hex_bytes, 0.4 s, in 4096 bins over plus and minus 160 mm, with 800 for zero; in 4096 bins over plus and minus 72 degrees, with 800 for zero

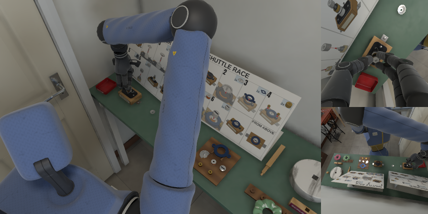R -218 844 885, 0 100 0, -29 0 -96, 6, tips 0 -15 176, 15 14 177, -15 12 178. Base. Camera 930, -5 76 65, 100 6 0

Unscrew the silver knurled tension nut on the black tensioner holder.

7DA8147FF7FD806300FFF800800800800800800800800800800800800
